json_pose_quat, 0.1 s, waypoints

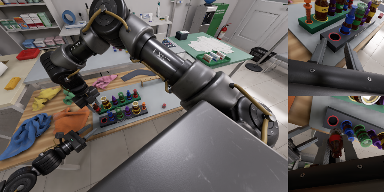R 505 6 171, -15 -6 -99, 30 -95 2, 28. L 462 82 76, 37 -88 -31, -92 -38 0, 39. Base. Head -36 51. Camera 111 -44 636, 51 -37 -78, -59 -81 0
{"right": {"position": [0.505, 0.006, 0.171], "rotation": [0.020, 0.985, 0.152, -0.077], "gripper": 0.028}, "left": {"position": [0.462, 0.082, 0.076], "rotation": [0.327, 0.673, -0.448, 0.490], "gripper": 0.039}, "base": [0.000, 0.000, 0.000], "head": [-0.627, 0.890]}

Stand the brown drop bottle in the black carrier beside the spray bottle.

{"right": {"position": [0.490, 0.007, 0.136], "rotation": [0.020, 0.978, 0.190, -0.084], "gripper": 0.022}, "left": {"position": [0.463, 0.081, 0.076], "rotation": [0.324, 0.672, -0.453, 0.488]}, "base": [0.000, 0.000, 0.001], "head": [-0.613, 0.891]}
